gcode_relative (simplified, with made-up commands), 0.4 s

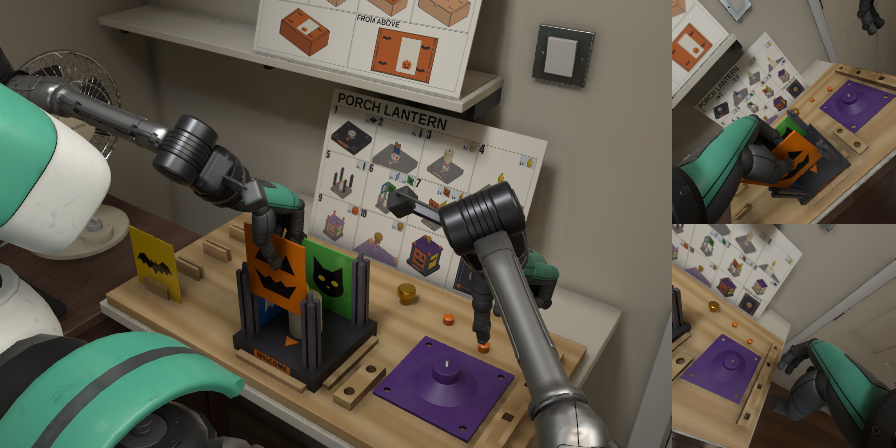R 493 -292 1046, 0 0 -100, 100 -6 0, 40, tips 15 19 124, 24 74 126, 7 74 125, -10 40 66, -21 40 59. L 445 0 1046, 4 -1 -100, -98 20 -4, 0, tips 15 -39 124, 21 -54 125, 4 -51 125, -12 -49 121, -27 -49 109. Base. Camera -119 -508 1556, 69 51 -52, 59 -81 0

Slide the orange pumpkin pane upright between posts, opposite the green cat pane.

T1 G91 G1 X0.0 Y0.0 Z0.0 A0.0 B0.0 C0.0 S40.1
T2 G91 G1 X0.5 Y-0.4 Z-59.1 A0.1 B0.1 C0.5 S0.0
T2 M100 (middle) 0.6 -1.5 1.2
